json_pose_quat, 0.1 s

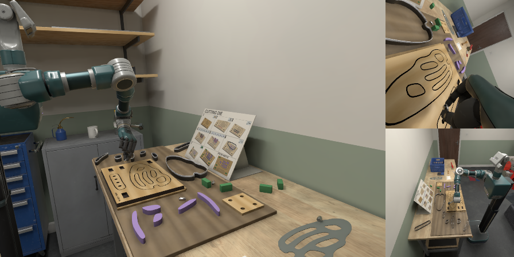R 412 -63 97, -35 -21 -91, 23 -96 13, 1, tips 16 36 124, 16 58 125, 7 45 65, -10 42 58, -22 41 53. Base. Camera 194 -1117 416, 46 86 -19, 87 -48 -5
{"arm": {"position": [0.412, -0.063, 0.097], "rotation": [0.086, 0.973, 0.101, -0.188], "gripper": 0.001, "thumb": [0.016, 0.036, 0.124], "index": [0.016, 0.058, 0.125], "middle": [0.007, 0.045, 0.065], "ring": [-0.010, 0.042, 0.058], "little": [-0.022, 0.041, 0.053]}, "base": [0.000, 0.000, 0.000]}

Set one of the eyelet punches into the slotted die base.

{"arm": {"position": [0.415, -0.067, 0.097], "rotation": [0.113, 0.963, 0.218, -0.114], "thumb": [0.016, 0.041, 0.123], "index": [0.017, 0.052, 0.123], "middle": [0.007, 0.044, 0.065], "little": [-0.021, 0.041, 0.052]}}
